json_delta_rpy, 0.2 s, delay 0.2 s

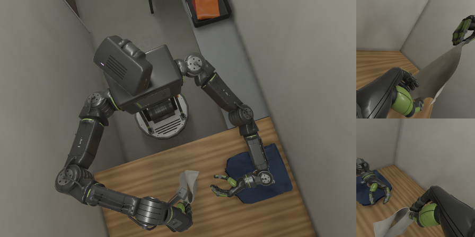R 555 -50 473, -5 24 -97, 98 21 0, 0, tips 16 38 125, 22 50 126, 7 46 124, -13 47 122, -28 49 109. L 567 103 292, -66 -67 -33, -72 70 2, 32, tips 15 -24 124, 21 -70 125, 4 -71 125, -13 -71 121, -28 -73 109. Base. Camera 323 18 1218, -11 5 -99, 41 91 0

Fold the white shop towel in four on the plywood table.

{"left": {"position": {"x": -10.1, "y": -8.3, "z": -3.9}, "rotation": {"roll": 0.0, "pitch": 0.3, "yaw": 0.0}}}
